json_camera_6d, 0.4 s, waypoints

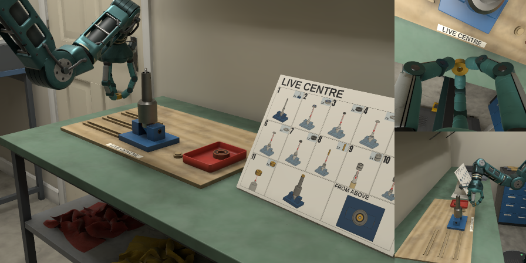R -224 -107 1463, 1 95 32, 58 26 -77, 19, tips 0 -18 152, 15 9 152, -16 9 152. Camera 552, -1 -95 -32
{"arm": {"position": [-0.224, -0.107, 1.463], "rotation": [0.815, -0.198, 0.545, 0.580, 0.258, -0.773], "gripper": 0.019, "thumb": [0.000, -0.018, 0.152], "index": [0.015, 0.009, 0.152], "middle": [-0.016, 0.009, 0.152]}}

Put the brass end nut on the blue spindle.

{"arm": {"position": [-0.186, -0.194, 1.484], "rotation": [0.695, -0.240, 0.677, 0.718, 0.219, -0.660], "gripper": 0.005, "thumb": [0.000, -0.003, 0.144], "index": [-0.004, -0.003, 0.140], "middle": [0.003, -0.002, 0.140]}}
